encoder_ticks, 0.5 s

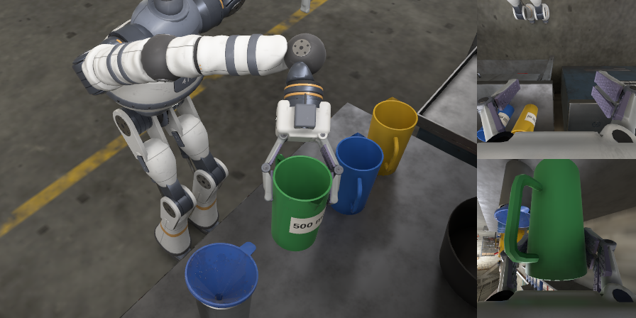R joints 143 5 55 38 -101 -87 75, 641 -277 228, 51 -67 -54, 79 61 -1, 85. L joints 170 38 67 85 -45 -112 46, 342 220 231, 0 0 -100, 0 100 0, 120. Torso joints 401. Camera 867 -682 831, -44 50 -75, 76 65 -1
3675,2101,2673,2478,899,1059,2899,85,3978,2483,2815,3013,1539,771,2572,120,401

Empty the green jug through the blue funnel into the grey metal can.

3675,2101,2673,2478,899,1059,2899,76,3978,2483,2815,3013,1539,772,2572,120,401
